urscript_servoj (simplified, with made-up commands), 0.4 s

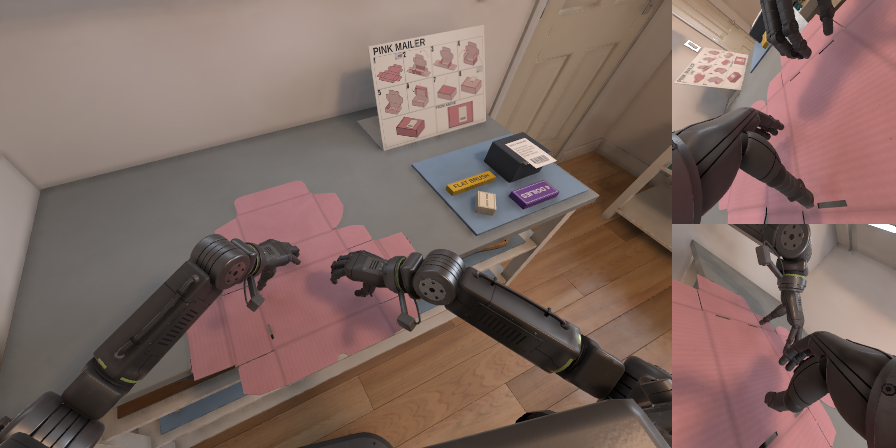R joints 4 44 -33 120 52 -39 -15, 420 -99 56, 21 27 -94, 57 75 34, 40, tips 13 13 104, 18 66 105, 3 66 105, -10 66 102, -23 68 92. L joints 28 25 -48 102 35 -62 -12, 494 38 30, 16 9 -98, -53 85 -1, 81, tips 13 11 103, 18 -89 104, 3 -90 105, -11 -90 102, -24 -88 86. Torso joints 757. Base. Head -11 50. Camera 128 -16 622, 62 -13 -77, -20 -98 0
right: servoj([0.0732, 0.7737, -0.5701, 2.0911, 0.9050, -0.6749, -0.2677])
right: rq_move(130)
right: set_thumb([0.013, 0.013, 0.104])
right: set_index([0.018, 0.066, 0.105])
right: set_middle([0.003, 0.066, 0.105])
right: set_ring([-0.010, 0.066, 0.102])
right: set_little([-0.023, 0.068, 0.092])
left: servoj([0.4901, 0.4407, -0.8427, 1.7736, 0.6039, -1.0892, -0.2031])
left: rq_move(0)
left: set_thumb([0.013, 0.011, 0.103])
left: set_index([0.018, -0.089, 0.104])
left: set_middle([0.003, -0.090, 0.105])
left: set_ring([-0.011, -0.090, 0.102])
left: set_little([-0.024, -0.088, 0.086])
set_torso([0.757])
set_base([0.000, 0.000, 0.0000])
set_head([-0.2000, 0.8797])

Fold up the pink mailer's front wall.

right: servoj([0.0699, 0.7833, -0.5682, 2.0897, 0.9191, -0.6644, -0.2752])
right: set_thumb([0.013, 0.014, 0.104])
right: set_middle([0.003, 0.065, 0.105])
left: servoj([0.4917, 0.4340, -0.8460, 1.7731, 0.5955, -1.0947, -0.1981])
left: set_thumb([0.013, 0.010, 0.103])
left: set_index([0.018, -0.088, 0.105])
left: set_middle([0.004, -0.090, 0.105])
set_base([-0.002, -0.042, 0.0756])
